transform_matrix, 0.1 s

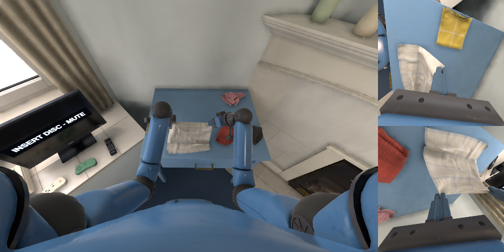R 553 -123 342, 40 48 -78, -48 83 27, 2. L 550 111 342, 35 0 -94, 94 0 35, 2. Base. Head 0 56. Camera 101 0 987, 56 0 -83, 0 -100 0
right matrix: -0.783 -0.478 0.397 0.553 -0.264 0.835 0.483 -0.123 -0.563 0.274 -0.780 0.342; gripper: 0.002
left matrix: -0.002 0.936 0.353 0.550 1.000 0.001 0.004 0.111 0.003 0.353 -0.936 0.342; gripper: 0.002
base: 0.000 0.000 0.000
head: 0.000 0.981

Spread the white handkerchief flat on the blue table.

right matrix: -0.819 -0.428 0.383 0.570 -0.231 0.856 0.463 -0.123 -0.526 0.291 -0.799 0.326; gripper: 0.000
left matrix: -0.002 0.947 0.321 0.567 1.000 0.001 0.004 0.111 0.003 0.321 -0.947 0.326; gripper: 0.000
